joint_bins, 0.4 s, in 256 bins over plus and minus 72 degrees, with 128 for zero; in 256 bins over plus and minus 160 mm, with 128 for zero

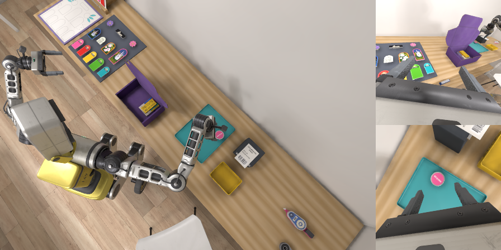R joints 115 92 -96 91 -114 101 67, 355 -627 116, 11 -39 -91, -96 -28 0, 77. L joints 26 58 11 110 -67 74 -31, 439 267 215, 48 -82 -31, -87 -50 0, 110. Torso joints 237. Base. Camera 93 -560 1130, 24 8 -97, 31 -95 0

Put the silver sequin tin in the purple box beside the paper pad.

119 129 122 123 128 113 129 179 128 128 128 128 128 128 128 255 128 128 128 128
